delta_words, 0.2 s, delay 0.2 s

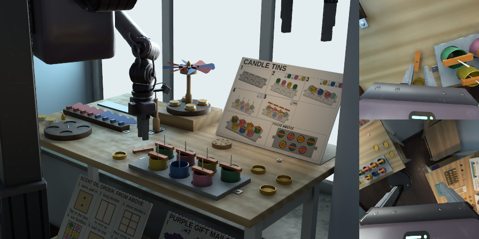R 255 171 1107, 0 100 0, 48 0 -88, 110. L -119 602 1690, 0 100 0, 45 0 -89, 26. Base. Camera 665, 0 31 95, 100 0 0

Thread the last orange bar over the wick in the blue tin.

R right 0 L left 2 down 11 away 9 cw 1 tipright 1 B500500500
